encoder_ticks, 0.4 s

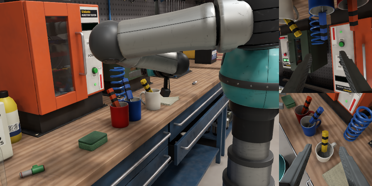R joints 102 109 -96 107 -61 64 -48, 345 -398 231, 55 45 -71, 64 -77 1, 56. L joints 85 11 -112 126 -6 -75 103, 379 -171 202, 74 -62 -27, 64 77 -1, 56. Torso joints 242. Camera 66 716 384, 32 -91 -26, -94 -33 -4
3214,3286,957,3264,1359,2773,1504,56,3021,2172,769,3480,1985,1197,3224,56,242

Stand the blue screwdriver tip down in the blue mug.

done
